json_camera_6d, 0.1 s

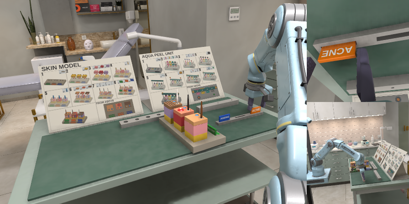R 408 22 902, 3 89 45, -93 19 -32, 61. Camera 409, -7 -94 -34
{"arm": {"position": [0.408, 0.022, 0.902], "rotation": [0.368, 0.411, -0.834, -0.929, 0.189, -0.317], "gripper": 0.061}}

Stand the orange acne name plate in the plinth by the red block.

{"arm": {"position": [0.411, 0.031, 0.906], "rotation": [0.369, 0.412, -0.833, -0.929, 0.190, -0.317], "gripper": 0.061}}
